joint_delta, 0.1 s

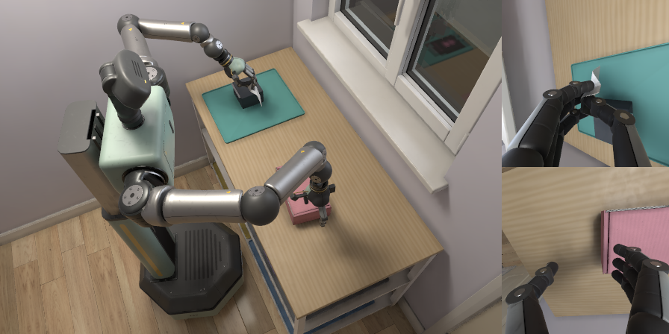R joints 107 20 -119 83 -72 15 52, 599 -162 909, 2 -8 -100, -16 98 -8, 85, tips 0 -52 145, 23 50 147, 0 50 146, -23 50 147. L joints 88 112 -89 134 -52 -6 112, 425 442 968, 59 -14 -79, -81 -8 -59, 0, tips 0 6 143, 23 4 143, 0 -7 148, -23 4 143. Torso joints 704. Base. Camera 397 -811 2202, -1 56 -83, 99 -9 -7

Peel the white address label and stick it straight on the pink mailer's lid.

R500500501499499500499501t500500500i500500500m500500500r500500500 L494485418511655525404501t500491496i500500500m500514494r500500500 B500500500
